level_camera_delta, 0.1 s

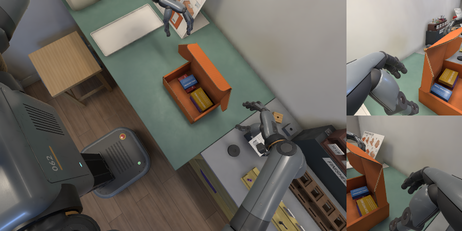R 301 623 149, -44 82 35, 39 -17 90, 71, tips 17 2 124, 27 89 125, 6 90 125, -16 90 121. L 56 624 508, 17 82 -55, -98 17 -4, 68, tips 17 -5 124, 27 -89 125, 6 -90 125, -16 -90 121. Base. Camera 1595, 5 97 23, 100 -6 0

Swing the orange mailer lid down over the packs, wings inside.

R507499516500500500479t500511500i500492500m500494500r500495500 L517499500500501500491t500495500i500504500m500505500r500504500 B500500500
